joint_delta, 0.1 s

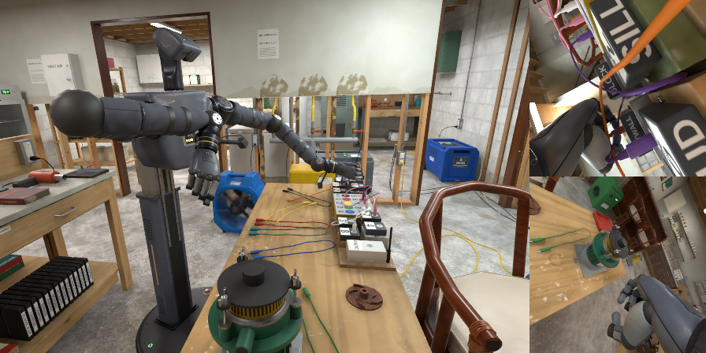R joints 107 53 -108 134 69 -114 111, 395 -292 252, -22 -25 -94, 75 -66 0, 7, tips 18 31 107, 18 64 108, 7 43 74, -10 40 66, -21 39 60. L joints 51 68 -88 75 -40 -37 55, 615 607 100, 50 83 -25, -86 52 1, 0, tips 15 -37 106, 19 -56 109, 6 -45 62, -10 -43 56, -22 -42 51. Torso joints 738. Base. Camera 873 -814 532, -47 83 -30, 88 48 -3

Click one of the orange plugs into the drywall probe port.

R500498500499501500501500t500499500i500500500m500500500r500500500l501500499 L500501499501501501498500t506477484i505523482m500500501r500500501l501501500 B500500500
